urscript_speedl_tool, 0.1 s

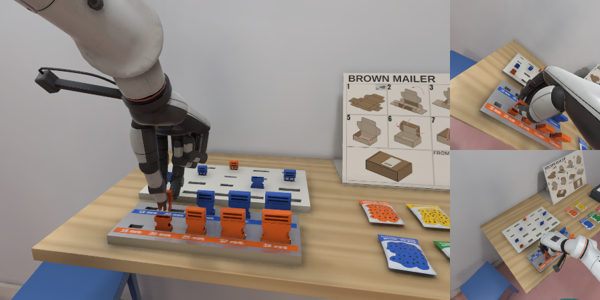R -108 230 503, 0 100 3, 19 -3 98, 6, tips 22 52 176, 34 80 178, 9 79 178, -14 60 80, -31 59 72. Base. Camera 318, 0 30 96, 100 1 0

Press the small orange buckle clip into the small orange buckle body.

speedl(in_tool([-0.002, -0.008, 0.003, 0.00, 0.00, 0.00]), a=5)
rq_move(255)
set_thumb([0.000, 0.000, 0.000])
set_index([0.000, 0.000, 0.000])
set_middle([0.000, 0.000, 0.000])
set_ring([0.000, 0.000, 0.000])
set_little([0.000, 0.000, 0.000])
set_base([0.000, 0.000, 0.00])
